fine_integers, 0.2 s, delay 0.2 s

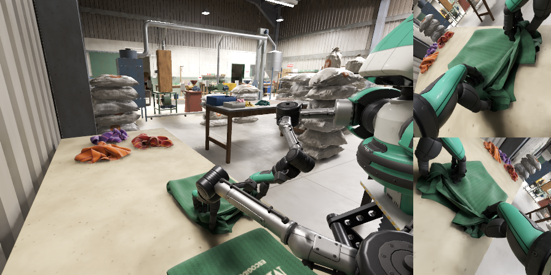R 432 39 847, 8 -3 -100, 93 -37 8, 3, tips 18 53 121, 21 72 125, 4 70 125, -13 66 121, -28 69 109. L 561 161 840, 2 -4 -100, -42 90 -5, 55, tips 15 -11 124, 21 -81 125, 4 -81 125, -13 -82 122, -27 -84 109. Base. Camera 411 680 1268, 29 -91 -29, -95 -31 1
43175,3930,84701,25438,17308,738,297,1764,5306,12089,2135,7183,12471,367,7022,12475,-1295,6567,12122,-2802,6946,10924,56086,16053,83962,-6806,30512,-680,5461,1493,-1140,12430,2059,-8094,12510,389,-8107,12477,-1251,-8235,12195,-2743,-8432,10936,0,0,0

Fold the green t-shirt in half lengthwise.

43232,3921,84674,25453,17311,719,0,2049,7901,10413,2071,5362,11993,460,6065,12217,-1293,6522,12111,-2794,6953,10921,55888,16021,83321,-6768,30623,-486,3258,1490,-1795,12433,2075,-7467,12502,383,-7569,12485,-1249,-7493,12197,-2734,-7810,10940,-3,-6,-1
